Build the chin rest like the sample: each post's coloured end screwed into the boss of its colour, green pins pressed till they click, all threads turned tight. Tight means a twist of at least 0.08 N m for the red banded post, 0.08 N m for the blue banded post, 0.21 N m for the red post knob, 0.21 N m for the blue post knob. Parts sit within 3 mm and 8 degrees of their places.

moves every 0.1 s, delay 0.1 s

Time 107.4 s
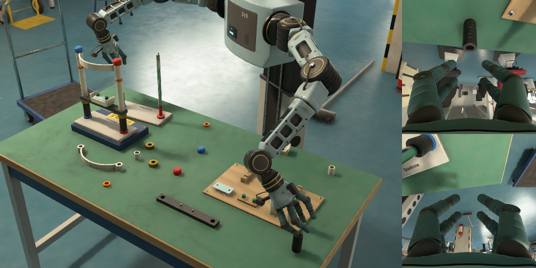C531 R410718757528592527430500571029t518477631i519523631m481523631r481478631e459641774 L572733513560573468547500588044t519530631i519470631m481470631r481529631e586647571

L501523501t500495499i500509499m500508499r500492499
L501532502t500497500i500503500m500503500r500497500
L500531502t500494499i500510498m500510498r500491498
L500522501t500500501i500499501m500499501r500501501
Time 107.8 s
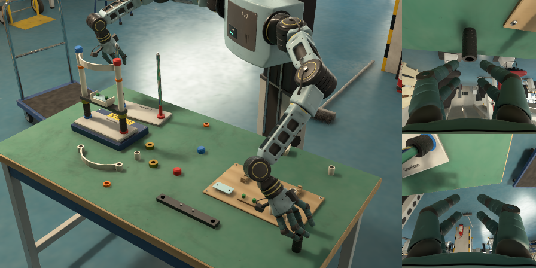C531 R410718757528592527430500571029t518477631i519523631m481523631r481478631e459641774 L573740513561573468547500588034t519526631i519475631m481475631r481525630e583650570

hold
L501503501i500496501m500496501
Lt500501500
Lr500501500
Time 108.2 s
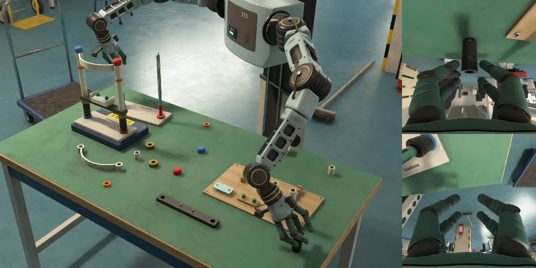C531 R410718757528592527430500571029t518477631i519523631m481523631r481478631e459641774 L572744513560573468547500588034t519526631i519475631m481475631r481525631e579652571

Lm500499500
hold
hold
L500499501
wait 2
L501500500t500488500i500512500m500512500r500488500
Lt500493498i500510497m500510497r500490497
Lt500496500i500504500m500504500r500496500
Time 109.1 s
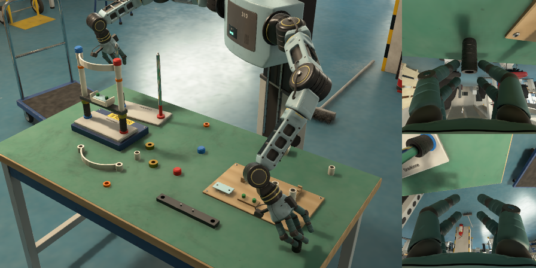C531 R410718757528592527430500571029t518477631i519523631m481523631r481478631e459641774 L572744513560573468547500588025t519520631i519479632m481479631r481521631e579652571

Lm500505500r500496500
Lt500501500m500503501
hold
Lt500489496i500516494m500513494r500487495
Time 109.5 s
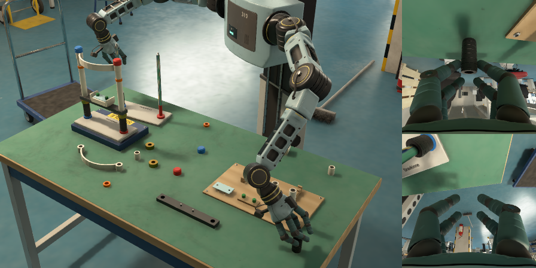C531 R410718757528592527430500571029t518477631i519523631m481523631r481478631e459641774 L572745513560573468547500588025t519521631i519480632m481485631r481516631e579652571

L500498501t500479492i500530485m500526486r500474486
L497485502t500474488i500538478m500532479r500468479
L491471505500498500500t500476489i500536479m500523485r500477485
L475462513500493500500i500535481m500521487r500479487
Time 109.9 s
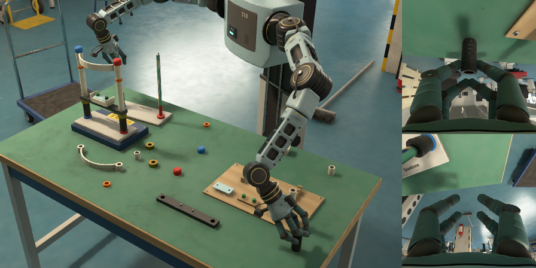C531 R410718757528592527430500571029t518477631i519523631m481523631r481478631e459641774 L572742513560573468547500588019t519518630i519482631m481495626r481505627e580652570

L457459522500487500500t500478491i500534482m500520488r500480488
L444461532500483499500t500479491i500533482m500519488r500481488
L439463541500480499500i500533483m500518489r500481489
L442466551500479499500t500480491i500532483r500482489
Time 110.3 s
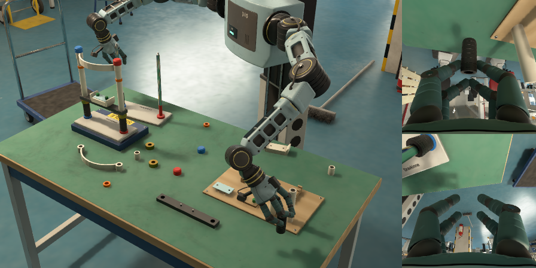C531 R410718757528592527430500571029t518477631i519523631m481523631r481478631e459641774 L558730520564573476535500594019t519517630i519482631m481495627r481506627e578648570

L447467559500479500500t500480492i500532484
L453469565500479500500i500531484m500517490r500482490
L458470568501479500500
L461472571501479499500t500481492r500483490
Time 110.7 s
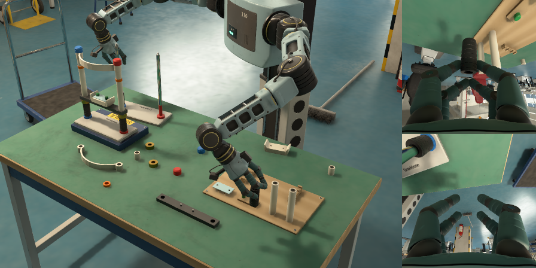C531 R410718757528592527430500571029t518477631i519523631m481523631r481478631e459641775 L541719540567574491512501599019t519517630i519482631m481495627r481506627e569646570

L463473572501479499500e479489503
L464473573501479499500e476486503
Re499501498 L464472573501479499500e474482505
L465473574501479499500i500530485m500516491e474485506
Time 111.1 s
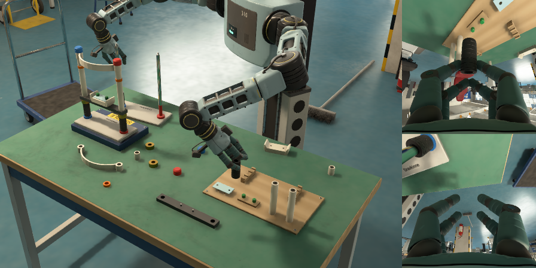C531 R410718757528592527430500571029t518477631i519523631m481523631r481478631e459640774 L529711563568573507490501599019t519517630i519482631m481495627r481506627e563643571

L465472574501479500500e476489506
L465473574501479500500e475492507
L465473573501479500500e475492508
L465473573501479500500
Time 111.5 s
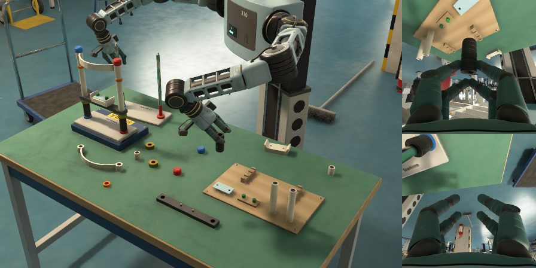C531 R410718758528592527430500571029t518477631i519523631m481523631r481478631e459641775 L517702587564573521468501595019t519517630i519482631m481495627r481506627e556639573

L465473573501478500500
L465473574501478500500
L466473574501479499500
L466473574501479499500
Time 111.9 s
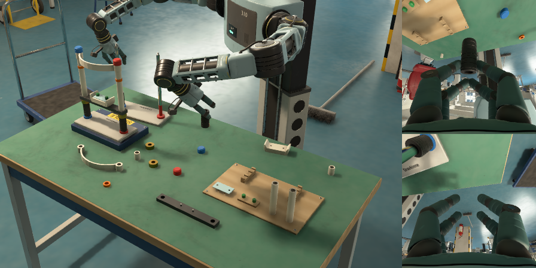C531 R410718758528592527430500571029t518477631i519523631m481523631r481478631e459641775 L505693611558574536447501585019t519517630i519482631m481495627r481506627e548636576

L466473573501479500500e472491516
L466473573501479500500e472490518
L466473573501479500500e471492520
L466473574501479500500
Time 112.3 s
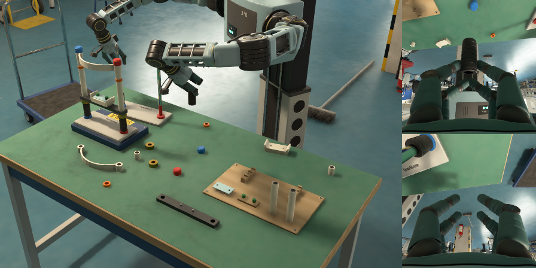C531 R410718758528592527430500571029t518477631i519523631m481523631r481478631e459641775 L494685636549574547429501571019t519517630i519482631m481495627r481506627e539633581

L465473574501479500500
L466473574501479501500
L466473574501478501500
L466472574501478501500
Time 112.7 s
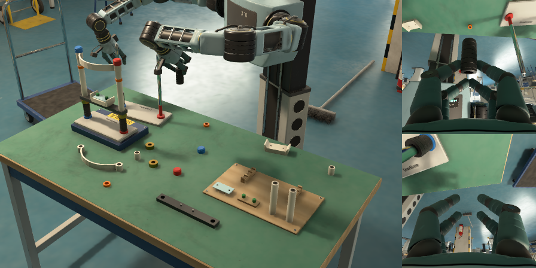C531 R410718758528592527430500571029t518477631i519523631m481523631r481478631e460641775 L482676660537574557415502553019t519517630i519482631m481495627r481506627e529631589

L466473573502479500500
L466473573502479501500e474482541
L467473572501479501500e475482545
L468474570501480501500e478483547
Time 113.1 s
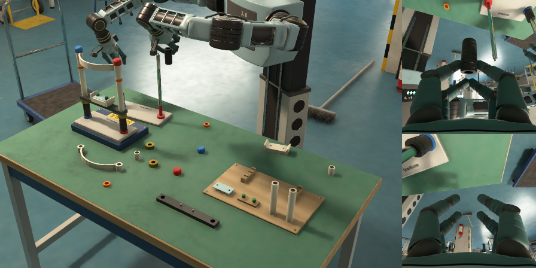C531 R410718758528592527430500571029t518477631i519523631m481523631r481478631e460641775 L471668684523573564405501533019t519517630i519482631m481495627r481506627e520626600

L471478565501481501500e481486547
L477492551501485501500
L485506535501489501500
L492510518
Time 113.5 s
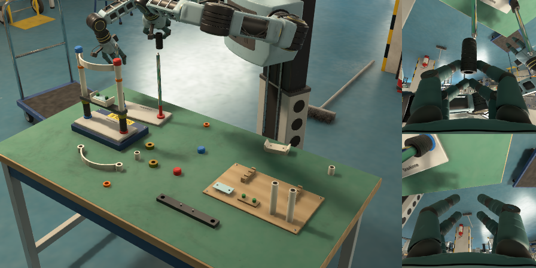C531 R410718758528592527430501571029t518477631i519523631m481523631r481478631e459641775 L461662704510574567401501514019t519517630i519482631m481495627r481506627e514621615

hold
L500502502
hold
hold
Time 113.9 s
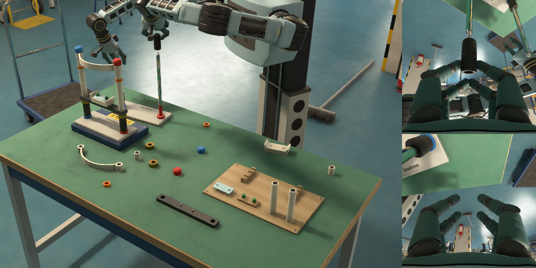C531 R410718757528592527430500571029t518477631i519523631m481523631r481478631e459641775 L459665707508573568401500511019t519517630i519482631m481495627r481506627e513622618

hold
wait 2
L502500498
hold
hold
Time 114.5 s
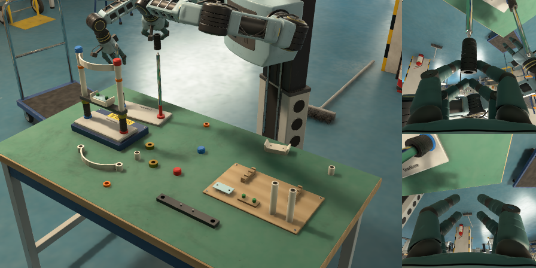C531 R410718758528592527430501571029t518477631i519523631m481523631r481478631e459641775 L459665707507573568401500510019t519517630i519482631m481495627r481506627e513622618

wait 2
L502501500500500499500
L502504500
L502506499
L502507499
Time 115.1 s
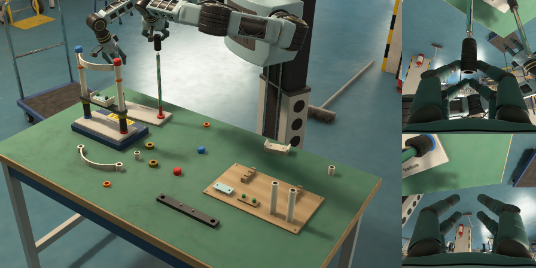C531 R410718758528592527430501571029t518477631i519523631m481523631r481478631e459641775 L460666707508573568401501510019t519517630i519482631m481495627r481506627e513622618

L502507499
L502507499500500499500
L502507499
L502507499
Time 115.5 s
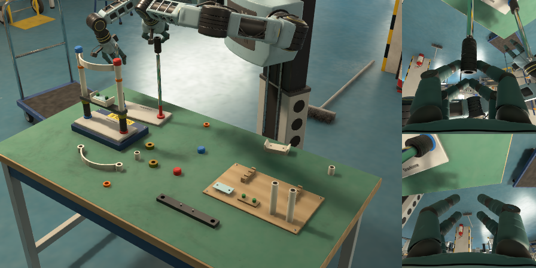C531 R410718758528592527430501571029t518477631i519523631m481523631r481478631e459641775 L460668707508573568401502510019t519517630i519482631m481495627r481506627e512623618

L501507500
L502507500
L502506499
L502505499
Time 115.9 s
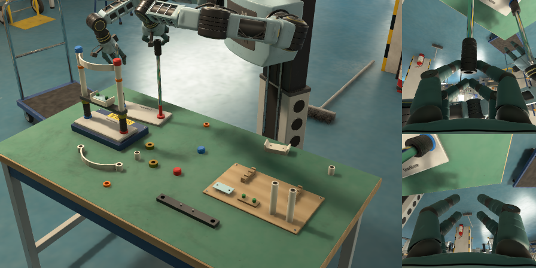C531 R410718758528592527430501571029t518477631i519523631m481523631r481478631e459641775 L460671707509573568401502510019t519517630i519482631m481495627r481506627e512625618

L502503499
hold
L502500500
hold
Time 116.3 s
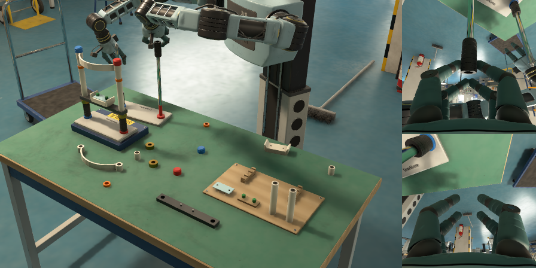C531 R410718758528592527430501571029t518477631i519523631m481523631r481478631e459641775 L460672707509573568401502510019t519517630i519482631m481495627r481506627e512625618

hold
L502514500
L502531500
L502549499
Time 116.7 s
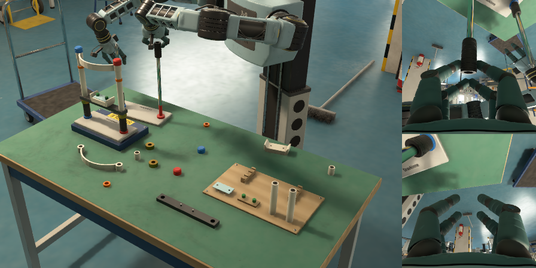C531 R410718758528592527430501571029t518477631i519523631m481523631r481478631e460641775 L460674707509573568401502510019t519517630i519482631m481495627r481506627e512626618

L502560499
L502566500
L502568500
L503569500
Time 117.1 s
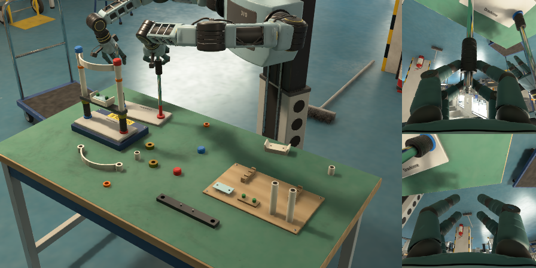C531 R410718758528592527430500571029t518477631i519523631m481523631r481478631e460641775 L459694707509573568401502511019t519517630i519482631m481495627r481506627e510635618

L503569500
L503570500
L503569500
L503564500
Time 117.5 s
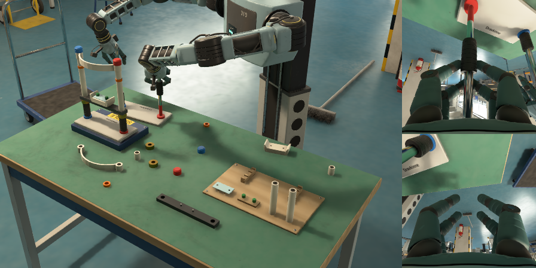C531 R410718758528592527430500571029t518477631i519523631m481523631r481478631e460641775 L460717707509573568401502511019t519517630i519482631m481495627r481506627e510649621

L503556500
L503545500
L503534500
L502521500
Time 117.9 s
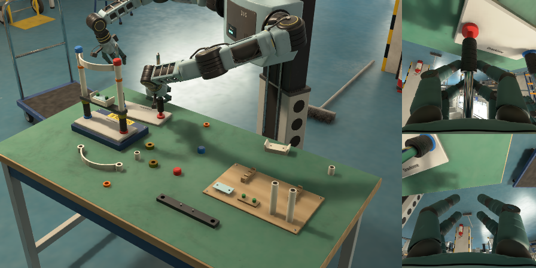C531 R410718758528592527430501571029t518477631i519523631m481523631r481478631e460641775 L460735707509573568401502511019t519518630i519482631m481495627r481506627e511661627

hold
hold
hold
hold
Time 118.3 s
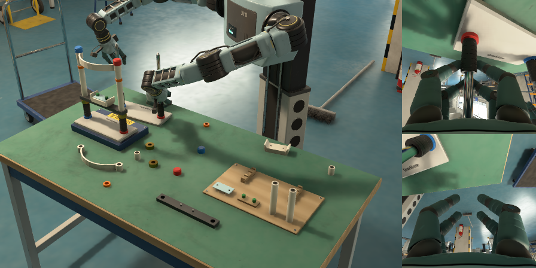C531 R410718758528592527430500571029t518477631i519523631m481523631r481478631e460641775 L460739707509573568401502511019t519518630i519482631m481495627r481506627e512665630

L502500500t500486495i500524490m500512493r500488493
Lt500495498i500508497m500504498r500496498
Lt500501500i500499500m500499500r500501500
L502500500t500503500i500497500m500497500r500503500
L502500500t500504500i500495500m500495500r500505500
Lt500516501i500484500m500479503r500520503
Li500487500m500478503r500522503
